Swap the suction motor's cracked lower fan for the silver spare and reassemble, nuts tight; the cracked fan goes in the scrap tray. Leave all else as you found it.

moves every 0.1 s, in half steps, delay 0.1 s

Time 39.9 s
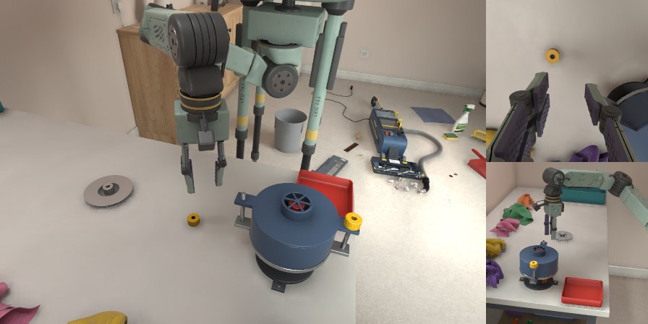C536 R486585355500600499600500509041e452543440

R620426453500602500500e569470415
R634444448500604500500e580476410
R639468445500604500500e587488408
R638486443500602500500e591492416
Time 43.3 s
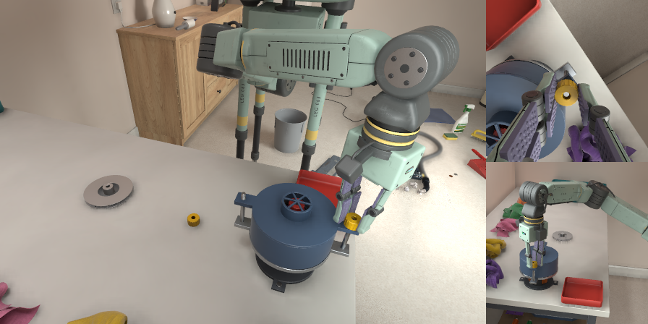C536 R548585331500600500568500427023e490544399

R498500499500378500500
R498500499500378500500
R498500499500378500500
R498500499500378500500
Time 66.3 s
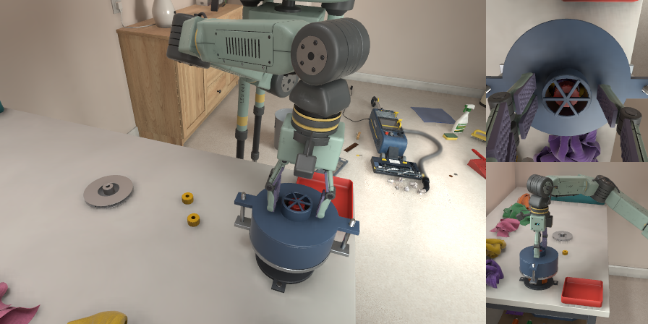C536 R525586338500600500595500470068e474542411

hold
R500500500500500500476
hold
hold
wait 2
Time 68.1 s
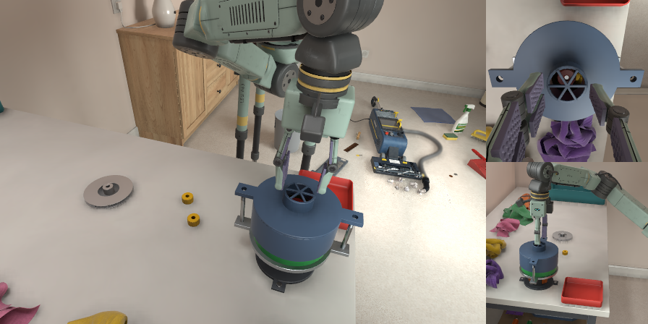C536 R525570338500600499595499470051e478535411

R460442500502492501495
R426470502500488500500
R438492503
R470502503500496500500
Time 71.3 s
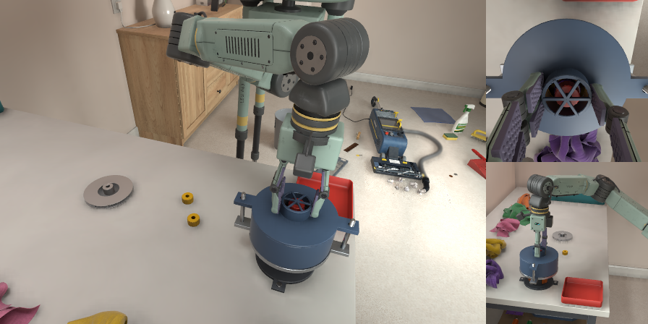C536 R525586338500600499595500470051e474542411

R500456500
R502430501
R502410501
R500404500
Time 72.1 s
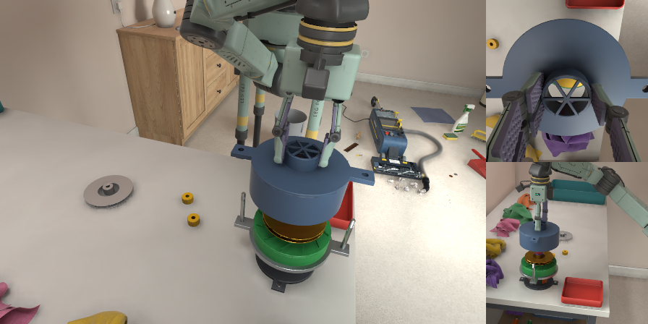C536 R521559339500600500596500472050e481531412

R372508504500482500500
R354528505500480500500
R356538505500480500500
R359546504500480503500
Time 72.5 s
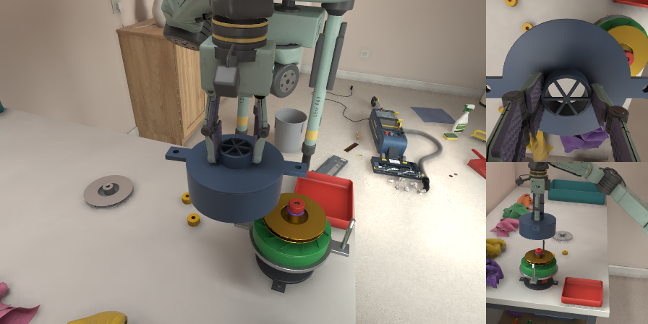C536 R494561339501600499599499485050e472534418

R365552503500482503500
R365562503499482502500
R369568504500480500500
R375578503500480500500
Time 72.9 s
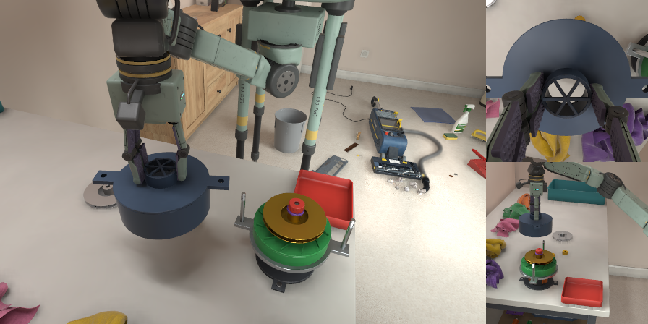C536 R466573340500600499600500499050e461542424

R388584503499480502500
R409588504499480502500
R430586503500482503500
R458576499500484500500
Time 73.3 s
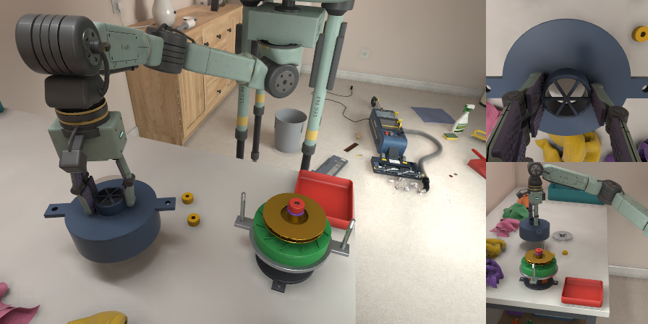C536 R444591341500600499599500514050e454552428

R481560498500488500500
R493538500499492502500
R500520500
R502506501500500500500
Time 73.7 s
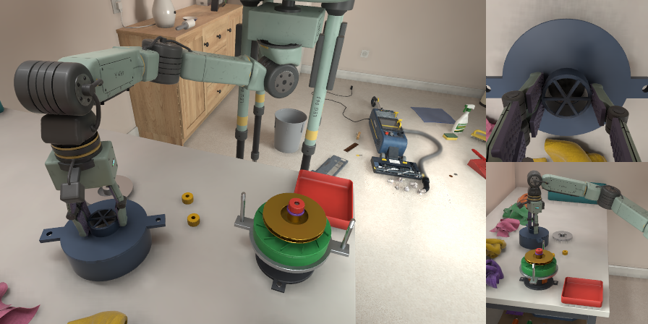C536 R439602341500600499598500522050e452559429

R502502501501500498518
hold
R501500498
hold
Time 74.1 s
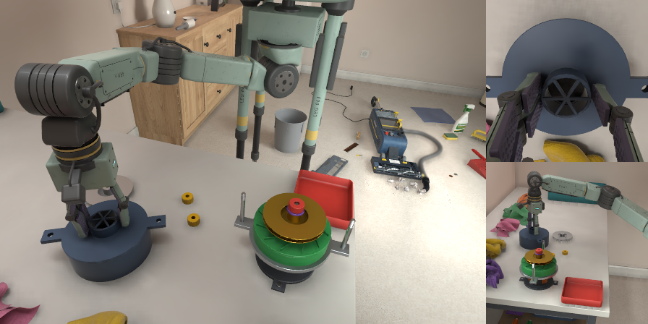C536 R440603341500600500598500522060e451559429

hold
hold
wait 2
R500478500500518500500
R504452501500538500473
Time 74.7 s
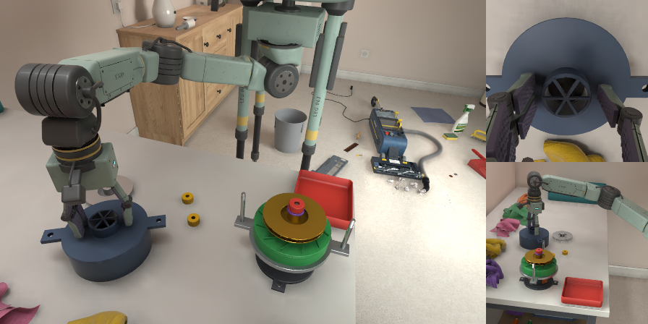C536 R440602341500600500598500520069e451559429

R528426499500556500500
R560414497500568500500
R597414498500576500500
R622426497500576500500
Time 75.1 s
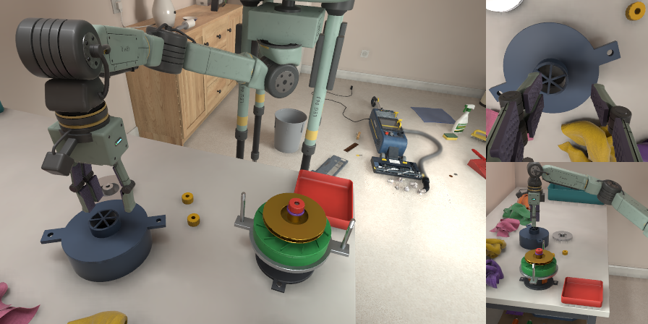C536 R448587341500600499598500478050e455552428

R639442495500576500500
R642456494501574498500
R646466495501576498500
R646474495501576498500
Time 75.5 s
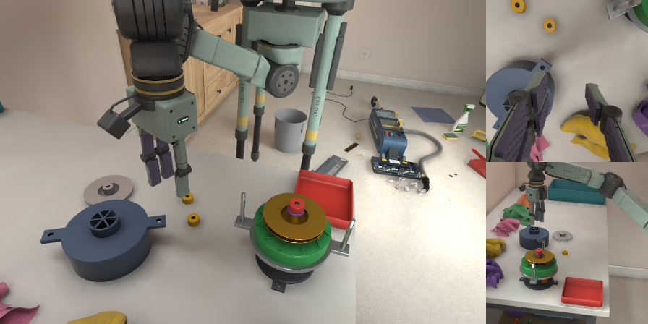C536 R476575340499600499572500431042e461542426

R652482494501576498500e547470468
R652492494500576497500e544492455
R636508495498576499500e538502456
R622524494500576497500e535510456
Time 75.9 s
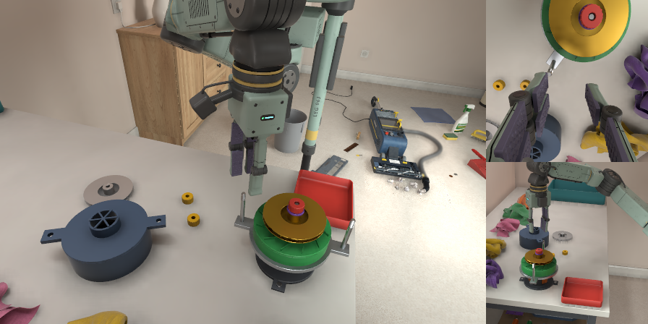C536 R508572339500600500526500403042e470536419

R592540497501576498500e522520464
R557552498501574498500e510520477
R526548499498564499500e500510493
R508534499498550499500
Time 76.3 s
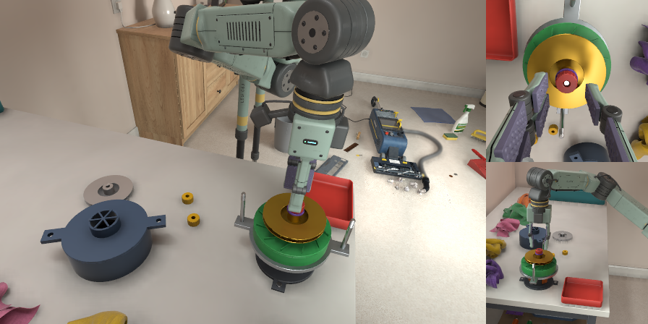C536 R525581338499600500473500404042e475539412

R500518500500528497500
R497506500501510498500
R498500499
hold
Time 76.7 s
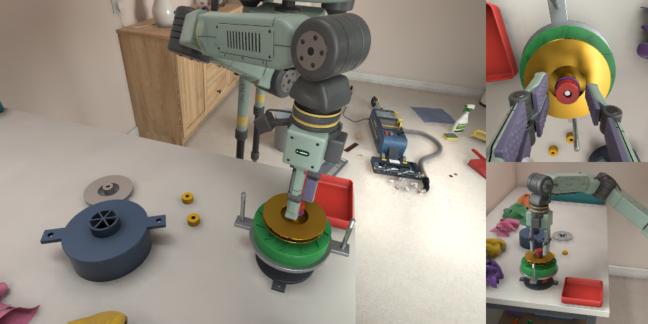C536 R525584338500600500456500410042e475539412

R500500500500500500491
R500500500
hold
hold
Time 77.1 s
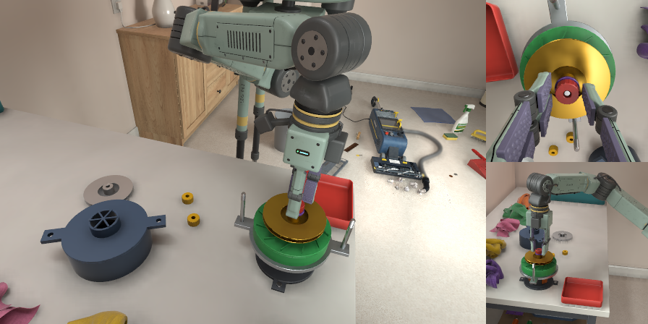C536 R525584338500600500456500410032e475539412

R500500497500500500482
hold
R500500500
hold
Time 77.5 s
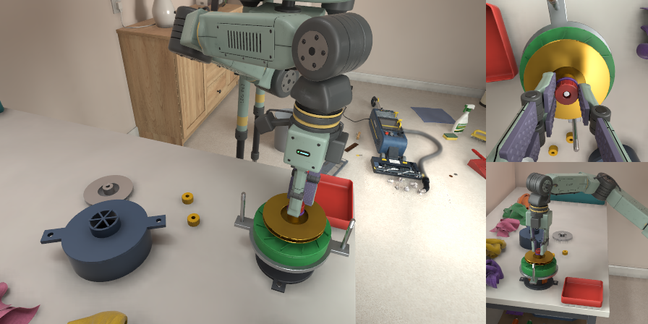C536 R525584338500600500456500410025e475539412

hold
hold
R500500500500492500500
R500500500500458500500
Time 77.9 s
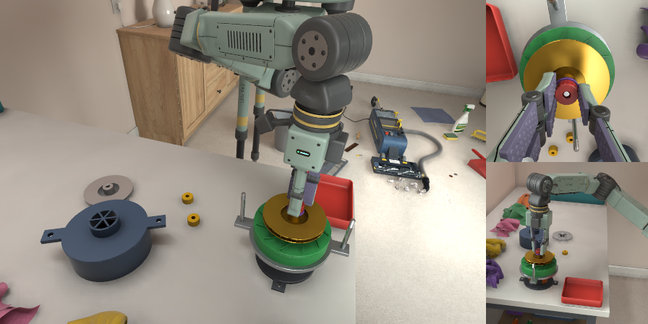C536 R525584338500600500457500410024e475539412

R500500500500420500500
R500500500500392500500
R500500500500380500500
R500500500500380500500
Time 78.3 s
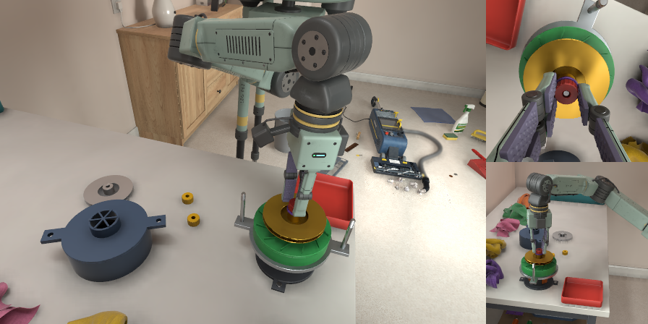C536 R525584338500600500515500401023e474542410

R500500500500376500500
R500500500500378500500
R500500500500378500500
R498500499500378500500
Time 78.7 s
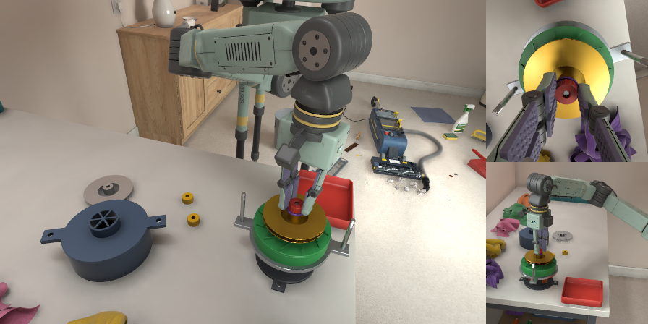C536 R525584338500600500585500448023e473548408

R498500499500376500500e500506497
R500500497500378500500
R500500497500378500500
R500500497498376499500e499498502
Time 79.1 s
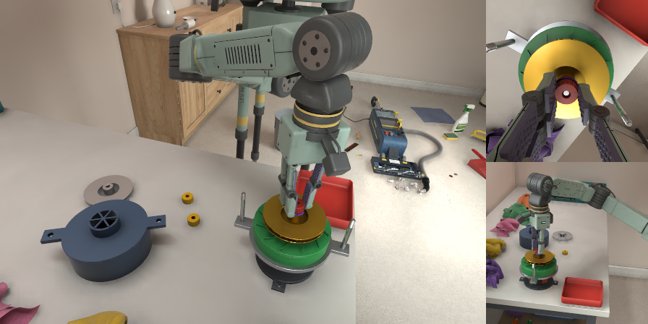C536 R525584338500600500594500533023e473550407

R500500497498376499500
R500500497498376499500e498502499
R500500497500378500500e500492503
R500500497500376500500
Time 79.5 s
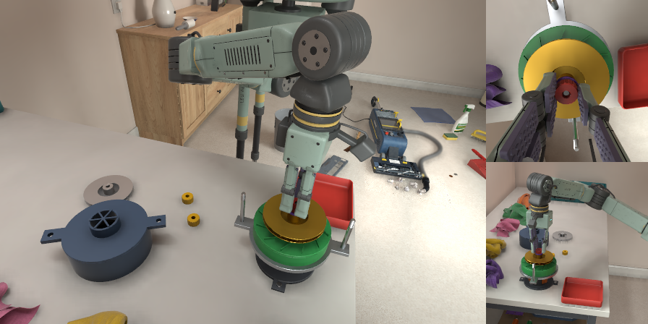C536 R525584339500600500534500594023e473551407

R500500497500378500500
R501500496500378500500e502496501
R502500497500378500500e502488504
R502500497500376500500
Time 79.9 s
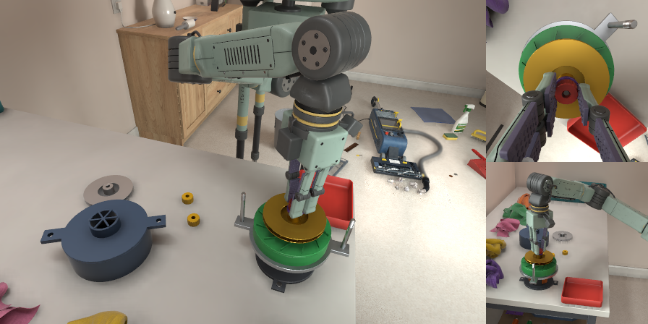C536 R525584339500600500448500586023e473551407

R501500498500378500500e500500500
R501500498500378500500e500494503
R501500498500378500500
R501500498500384500500
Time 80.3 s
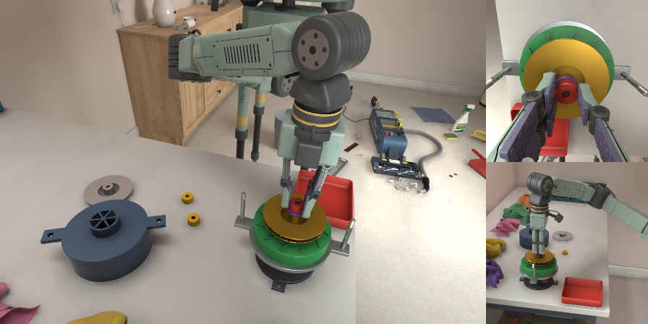C536 R525584338500600500401500515023e473550407

R501500498500396500500
R503500500500438500500
hold
R503500500500496500500
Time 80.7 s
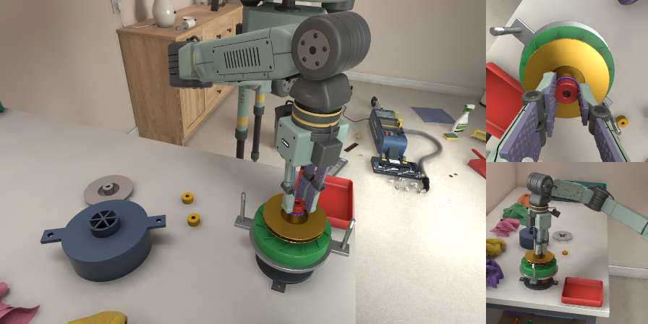C536 R525584338500600500410500457023e473553406

hold
hold
R501500498500544500510
R501500498500588500500
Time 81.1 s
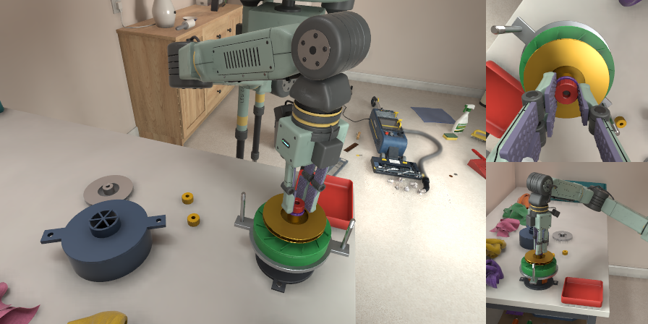C536 R525584338500600500409500459023e473553406

R501500498500612500500
R500500500500620500500
R499498502500624500500
R499500502500626500500
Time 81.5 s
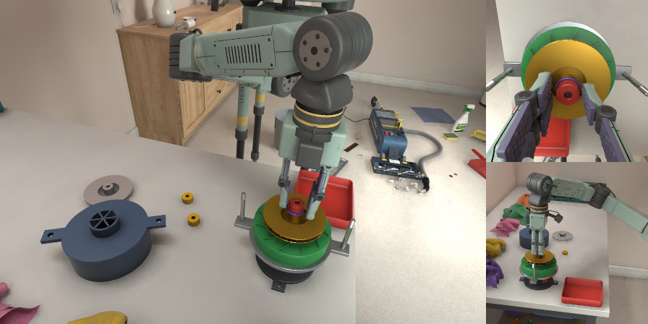C536 R525584338500600500407500538033e473549407

R500500500498624499500
R500500500498624499500e504468515
R502498501500626500500
R500500500500626500500
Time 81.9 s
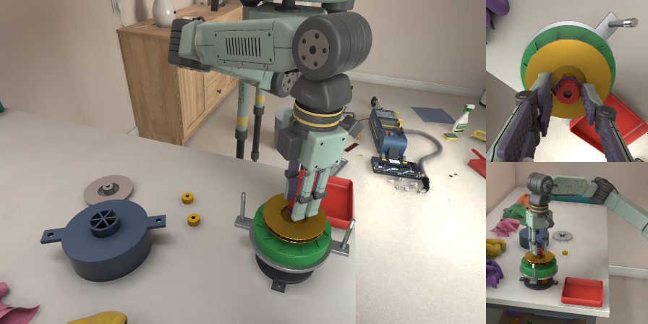C536 R525584338500600500472500596033e474544410

R500500500498624499500e499496502
R500500500498624499500
R500500500501624498500e498506499
R500500500501624498500
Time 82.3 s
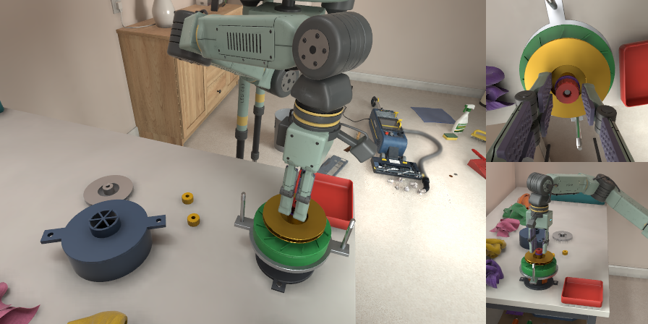C536 R525584338500600499557501582033e474541411

R500502500500624500500e498506499
R500500500500626500500e498502499
R500500500500624500500e498502499
R498498499500622500500e500500500
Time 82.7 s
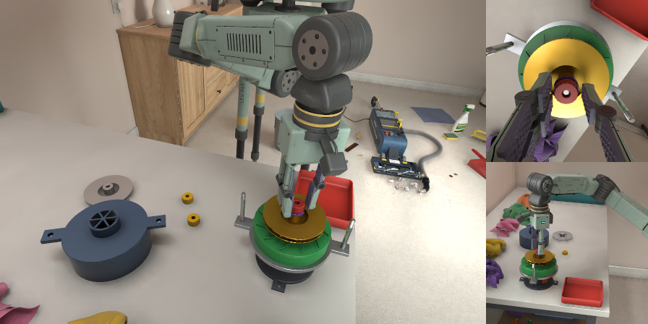C536 R525584338500600500600500506033e474541411

R500500500500624500500
R500500500500626500500e500502500
R500500500500626500500
R500500500500624500500e498504499
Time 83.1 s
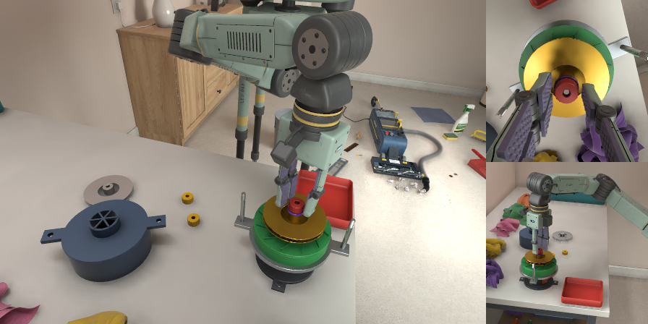C536 R525584338500600500567500426033e475540411

R500500500500616500500e498502499
R500500500500598500487
R500500500500524500500
R500498500500444500500
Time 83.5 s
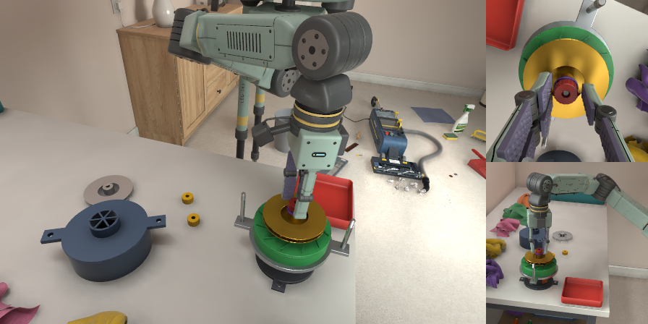C536 R525584338500600500500500400033e475540411

R500500500500396500500
R500502500500380500500
R500500500500378500500
R500500500500376500500
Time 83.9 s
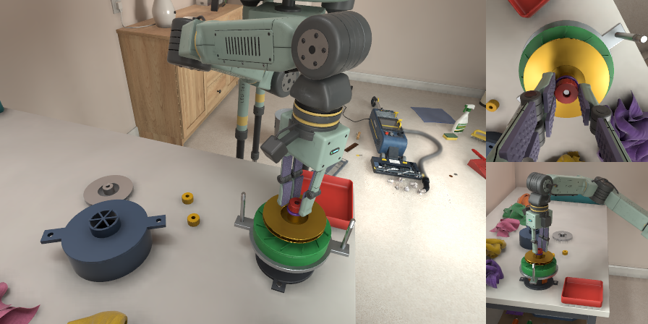C536 R525584338500600500567500426024e474544410

R501500498499374502500
R501500498499376502500
R501500498500376500495
R500500497500378500500e500508497
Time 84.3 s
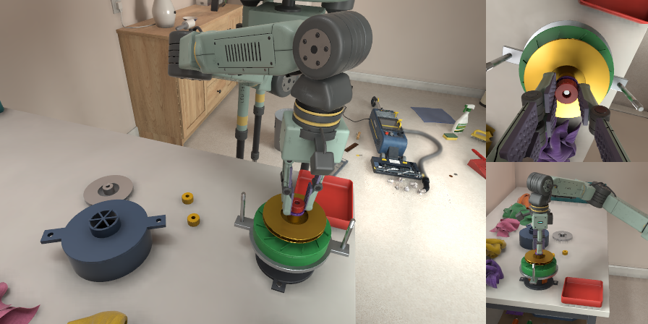C536 R525584338500600500600500506024e473549408

R500500497500374500500
R500500497500378500500
R500500497500376500500e499494504
R500500497498374499500
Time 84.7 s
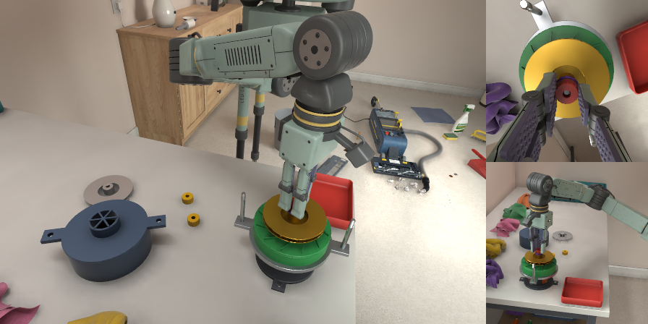C536 R525584338500600500557500582023e473551406

R500500497498376499500e499500502
R500500497500378500500e500494503
R501500498500374500500
R501500498500376500500e501506496
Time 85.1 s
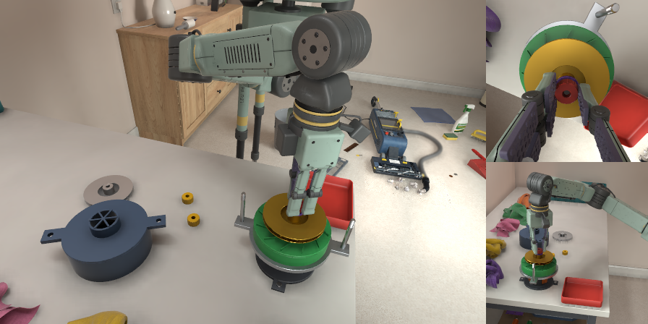C536 R525584338500600500471500596023e473550407

R501500498500376500500e502494501
R501500498500374500500
R501500498500376500500
R501500498500376500500e502494501
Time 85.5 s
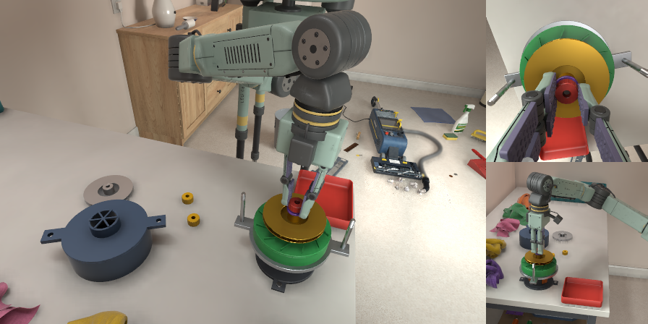C536 R525584338500600500407500538023e473550407

R501500498500382500500
R501500498500396500500e500500500
R501500498500436500500
hold
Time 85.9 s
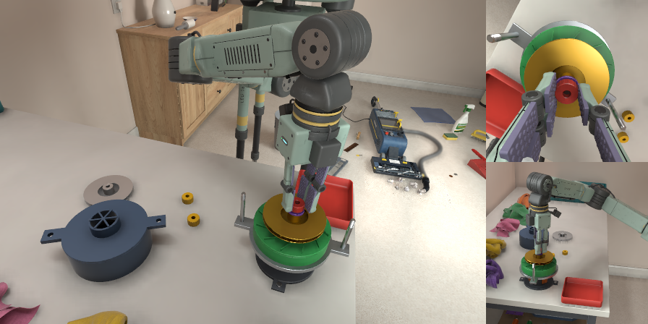C536 R525584338500600500408500461023e473551407

R501500498500496500500
hold
hold
R501500498498544499510
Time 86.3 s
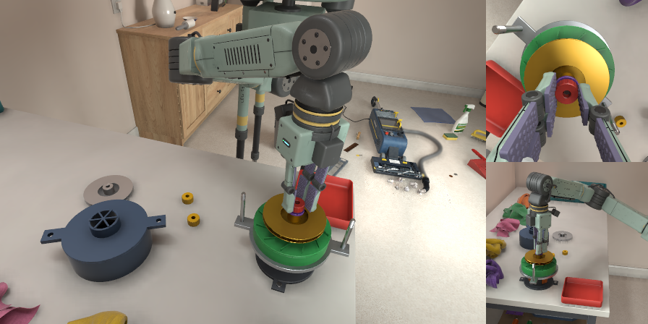C536 R525584338500600500410500456023e473551406

R501500498498588499500
R500500500500612500500
R499498502500622500500
R500498500500624500500
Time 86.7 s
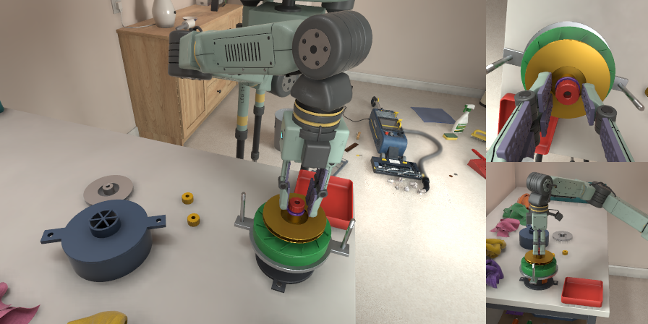C536 R525584338500600500401500516034e473548408

R500500500500624500500
R500500500500622500500
R500500500500624500500
R500500500498624499500e503484510
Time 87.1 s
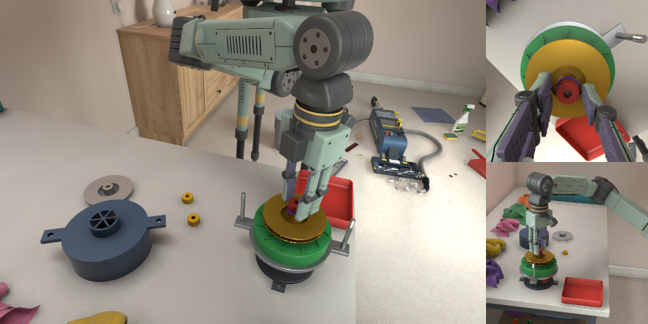C536 R525583338499600500451500587034e474543410

R500500500498624499500e501492506
R500500500498626499500e499498502
R500500500501622498500e500500500
R500500500501626498500e500496503
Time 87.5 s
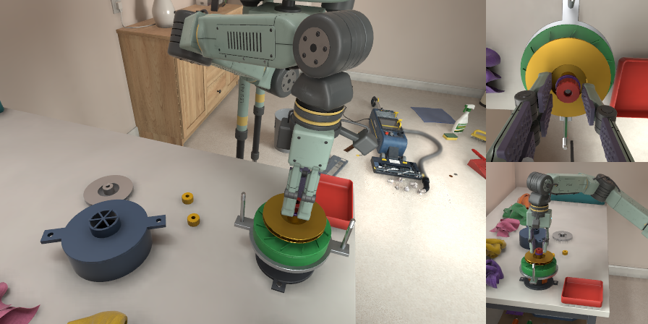C536 R525583338500600499537501593034e475541411

R500500500500626500500e500502500
R500500500500626500500e500498500
R500502500500626500500e498504499
R500500500500624500500e499498502
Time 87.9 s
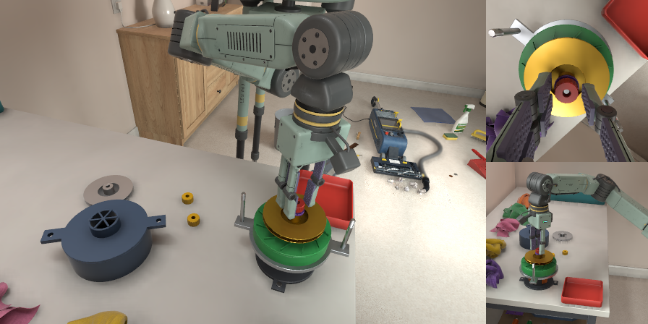C536 R525584338500600500596500528034e475540411

R500500500500622500500e498506499
R500498500500626500500e500500500
R500500500500624500500e500502500
R500500500500626500500e500496503
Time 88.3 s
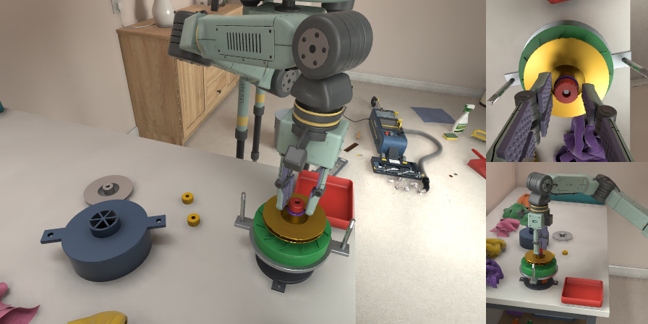C536 R525583338500600500581500442034e475541411

R500500500500622500500e500496503
R500500500500616500500e498504499
R500500500500598500486
R500500500500524500500
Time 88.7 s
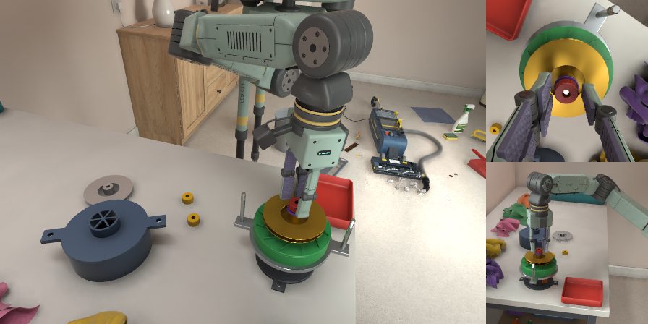C536 R525584338500600500510500401034e475540411

R500498500500442500500
R500500500500394500500
R500502500500380500500
R500502500500378500500
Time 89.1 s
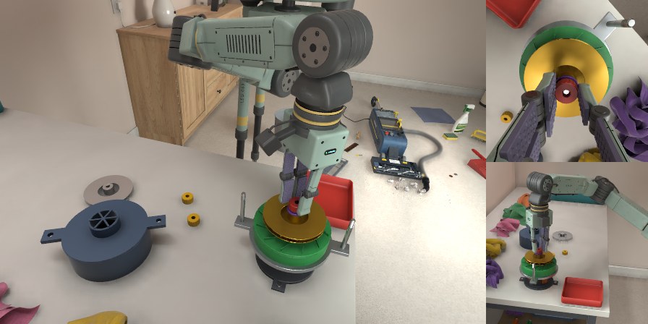C536 R525583338500600500549500413024e474543410

R500502500500376500495
R500502500500376500500e497532488
R498502499500376500500
R498502499500376500500e500506497
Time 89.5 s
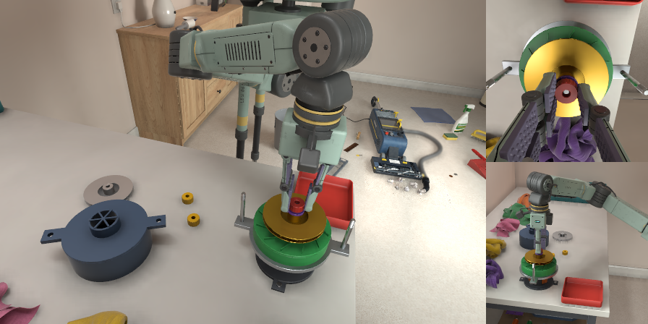C536 R525583338500600500599500485023e473548408

R498502499500378500500
R500502497499376502500
R500502497500374500500e500500500
R500502497500376500500e499492504
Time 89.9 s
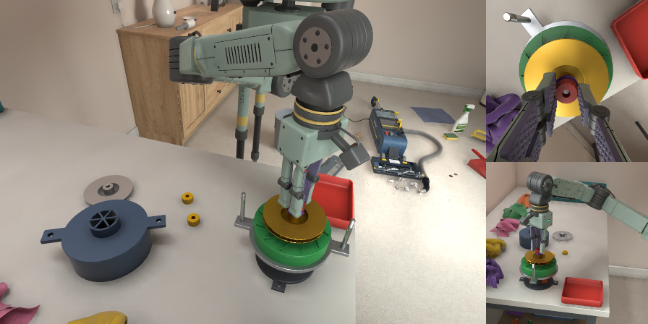C536 R525583339500600500574500568023e473551407

R500502497498376499500
R500502497498378499500e499498502
R500502497500378500500e500494503
R500502497499376502500
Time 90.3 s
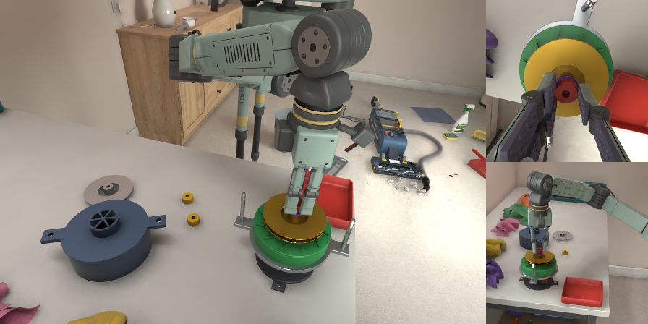C536 R525583339500600500494500600023e473550407

R501502496500372500500e500502500
R502502497500376500500e500494503
R502502497498378499500
R501500498498374499500e499498502
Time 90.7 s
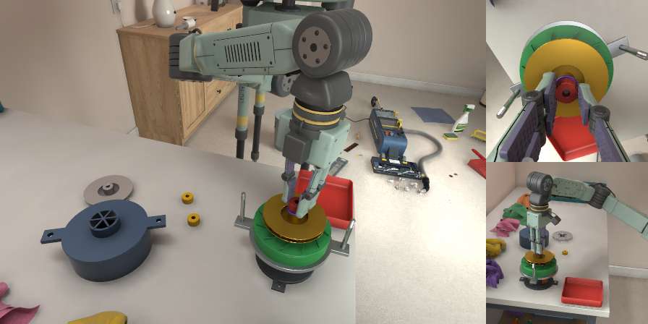C536 R525583338500600500418500558023e473550407

R501500498500374500500e500496503
R501500498500382500500
R501500498500398500500
R501502498500436500500
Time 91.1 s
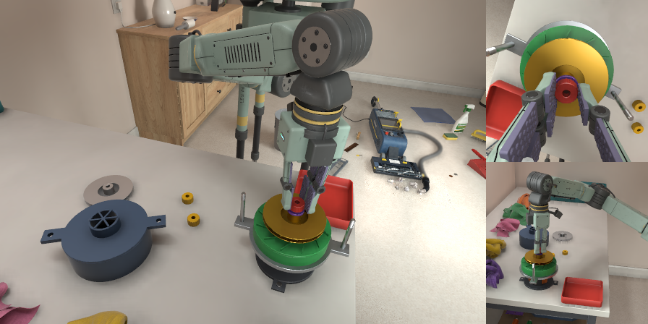C536 R525583338500600500403500475023e473550407

hold
R503502500500496500500
hold
R503502500500506500510
